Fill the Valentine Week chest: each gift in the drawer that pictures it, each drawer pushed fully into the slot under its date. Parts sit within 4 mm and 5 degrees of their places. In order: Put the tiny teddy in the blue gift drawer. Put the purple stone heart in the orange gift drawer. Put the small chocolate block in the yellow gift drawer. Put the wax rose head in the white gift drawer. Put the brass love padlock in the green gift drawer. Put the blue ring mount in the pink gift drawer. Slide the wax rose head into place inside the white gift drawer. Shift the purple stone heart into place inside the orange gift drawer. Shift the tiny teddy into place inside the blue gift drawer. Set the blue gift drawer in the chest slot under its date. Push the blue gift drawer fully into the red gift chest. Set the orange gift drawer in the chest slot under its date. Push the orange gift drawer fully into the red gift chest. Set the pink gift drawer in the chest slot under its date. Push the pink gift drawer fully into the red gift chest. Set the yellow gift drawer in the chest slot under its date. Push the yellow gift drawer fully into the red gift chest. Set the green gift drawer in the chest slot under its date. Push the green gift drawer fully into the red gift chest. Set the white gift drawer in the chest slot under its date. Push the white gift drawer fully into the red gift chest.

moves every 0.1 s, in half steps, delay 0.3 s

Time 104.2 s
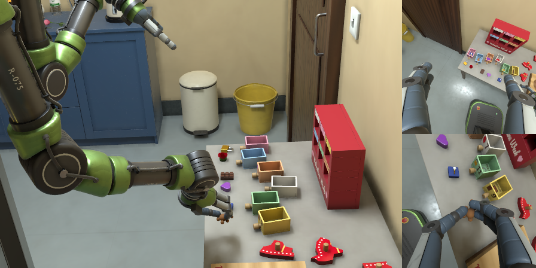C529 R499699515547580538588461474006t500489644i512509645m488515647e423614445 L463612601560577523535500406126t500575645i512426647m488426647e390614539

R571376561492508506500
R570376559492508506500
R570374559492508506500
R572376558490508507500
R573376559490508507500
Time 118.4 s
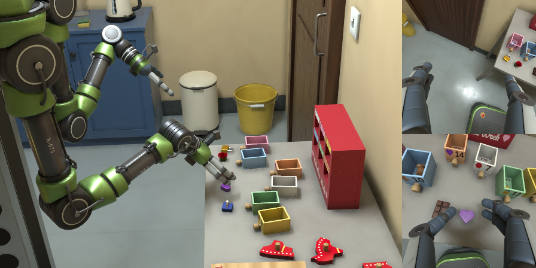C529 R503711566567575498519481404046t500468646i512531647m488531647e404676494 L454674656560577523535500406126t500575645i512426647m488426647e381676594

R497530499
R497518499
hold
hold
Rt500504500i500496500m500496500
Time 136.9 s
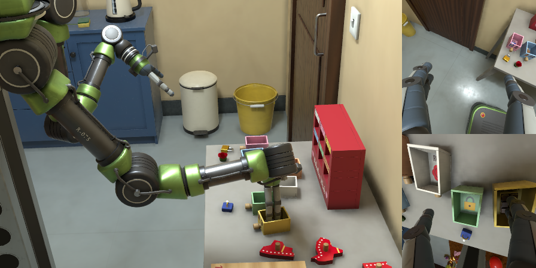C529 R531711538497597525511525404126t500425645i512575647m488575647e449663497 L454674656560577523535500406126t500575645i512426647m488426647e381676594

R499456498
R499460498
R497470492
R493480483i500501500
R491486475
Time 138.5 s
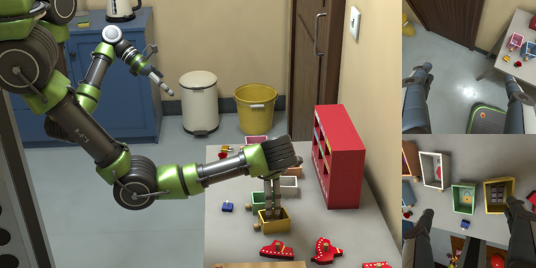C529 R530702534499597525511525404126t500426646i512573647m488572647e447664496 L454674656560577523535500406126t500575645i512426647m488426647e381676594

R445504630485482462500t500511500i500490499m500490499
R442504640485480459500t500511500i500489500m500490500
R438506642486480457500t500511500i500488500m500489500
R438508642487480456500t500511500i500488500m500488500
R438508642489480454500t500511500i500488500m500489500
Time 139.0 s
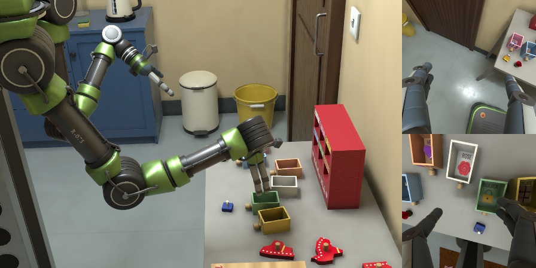C529 R522702555517597517524512404092t500445646i512554646m488554647e437669503 L454674656560577523535500406126t500575645i512426647m488426647e381676594

R438506642492480455500t500511500i500488500m500489500
R438508642492478455500t500511500i500488500m500488500
R440508641493478454500t500512500i500488500m500488500
R440510638495478456500t500504500i500498500m500497500
R445516628497480459500t500505499i500496499m500497499
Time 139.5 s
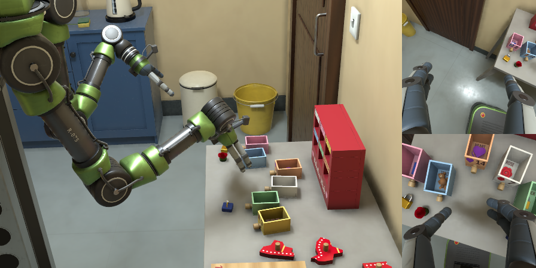C529 R512704582542590513538495408058t500462646i512536647m488538647e426671510 L454674656560577523535500406126t500575645i512426647m488426647e381676594

R452524609496484464500t500504500i500496500m500496500
R466528575498488475500t500505500i500495500m500495500
R479530540t500503500m500495500
R491522516t500504499i500498500
Rt500501500
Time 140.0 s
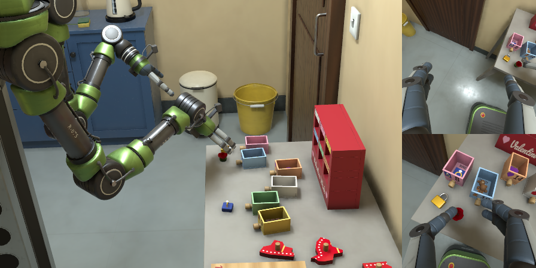C529 R503708606562577515546480413041t500471646i512528646m488529647e421671516 L454674656560577523535500406126t500575645i512426647m488426647e381676594

hold
Rt500499500
hold
hold
R498504497500496500500
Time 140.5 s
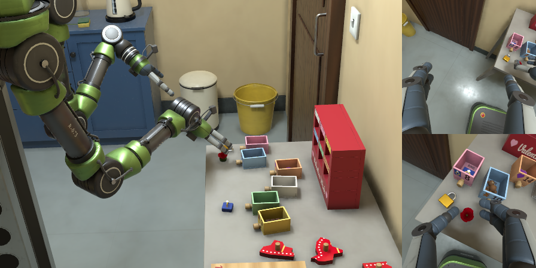C529 R502711608564575517547479414036t500473645i512527646m488526647e421671516 L454674656560577523535500406126t500575645i512426647m488426647e381676594

R496510498502492499500
R496522498502488499500
R496530498502488499500
R498532497500490500500
R498528497
R499518498
hold
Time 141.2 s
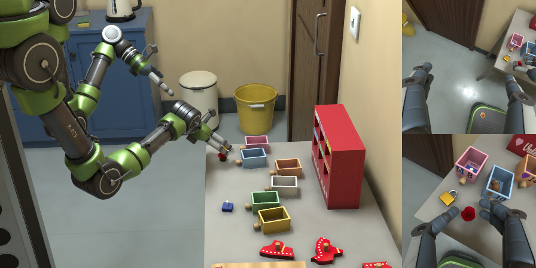C529 R501714608563575520551479417037t500473645i512526646m488526647e421671515 L454674656560577523535500406126t500575645i512426647m488426647e381676594

hold
Rt500504500i500496500m500496500
Rm500495500
Rt500504500i500495500m500495500
Rt500504500i500495500m500495500
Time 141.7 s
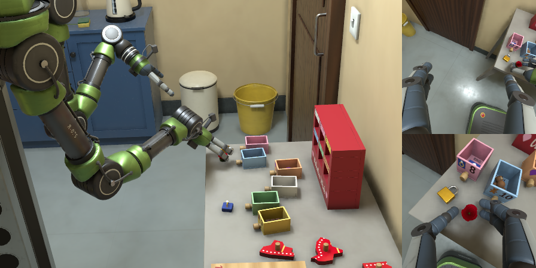C529 R501717608563575521553479418036t500473645i512526646m488526647e421671515 L454674656560577523535500406126t500575645i512426647m488426647e381676594

Rt500504500i500496500m500495500
Rt500500501i500501500m500499500
Rt500502499i500499499m500497499
Rt500506498i500497499m500495498
R499500498t500507497i500495499
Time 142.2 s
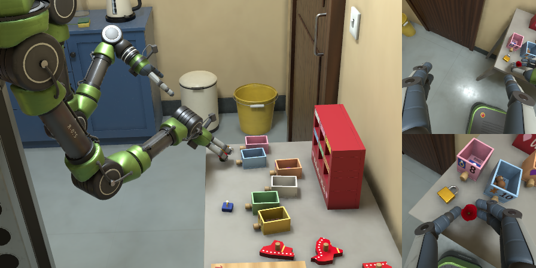C529 R501717608563575521553479418025t500478645i512520646m488521647e421671515 L454674656560577523535500406126t500575645i512426647m488426647e381676594

Rt500507498i500495499m500494498
Rm500492498
hold
Rm500491498
Ri500499500
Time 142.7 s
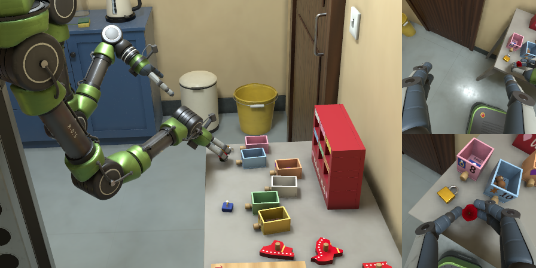C529 R501717608563575521553479418020t500481644i512516645m488521647e421671515 L454674656560577523535500406126t500575645i512426647m488426647e381676594

hold
R498496497
R498488497
R499474496
R503448493
R512430485500498500500
R534432458500494500500
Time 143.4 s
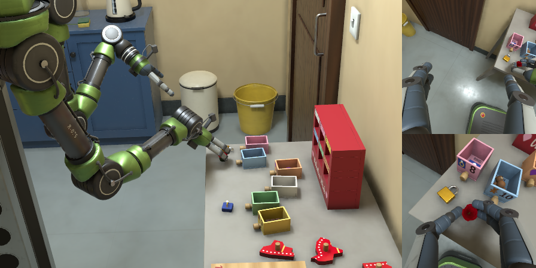C529 R501717608563575521553479418020t500480645i512514645m488521647e421671515 L454674656560577523535500406126t500575645i512426647m488426647e381676594

R559448430500488500500
R578470407500486500500
R588486398500484500500
R592494393500482500500
R594496392500482500500
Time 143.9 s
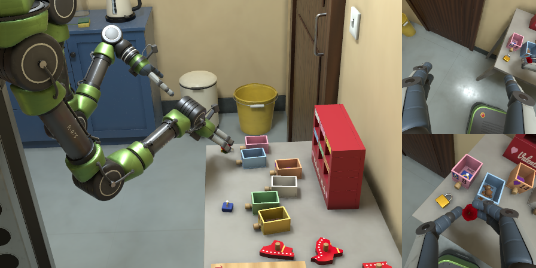C529 R507706602562575524556479420019t500480645i512514645m488521647e423672513 L454674656560577523535500406126t500575645i512426647m488426647e381676594

R593498390500482500500
R593498390500482500500
R594496392500482500500
R592498393500482500500
R585496400500484500500
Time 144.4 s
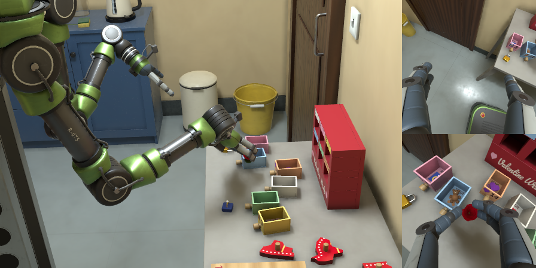C529 R525705582558575531565480427019t500480645i512514645m488521647e431670508 L454674656560577523535500406126t500575645i512426647m488426647e381676594

R574498412500486500500i500499500m500490497
R556500432500490500500
R537502454500492500500
R520502472
hold
